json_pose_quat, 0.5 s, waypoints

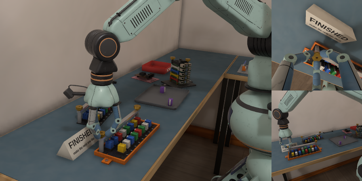R 358 491 74, 0 1 -100, -2 -100 -1, 19, tips 0 -17 147, 15 9 146, -16 9 147. Base. Camera -42 1105 465, 41 -85 -34, -89 -45 5
{"arm": {"position": [0.358, 0.491, 0.074], "rotation": [0.004, -1.000, 0.008, -0.001], "gripper": 0.019, "thumb": [0.000, -0.017, 0.147], "index": [0.015, 0.009, 0.146], "middle": [-0.016, 0.009, 0.147]}, "base": [0.000, 0.000, 0.000]}

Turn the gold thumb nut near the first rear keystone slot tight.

{"arm": {"position": [0.358, 0.491, 0.073], "rotation": [0.004, -0.988, 0.157, -0.001], "gripper": 0.040, "thumb": [0.000, -0.028, 0.147], "index": [0.025, 0.014, 0.146], "middle": [-0.024, 0.013, 0.147]}}
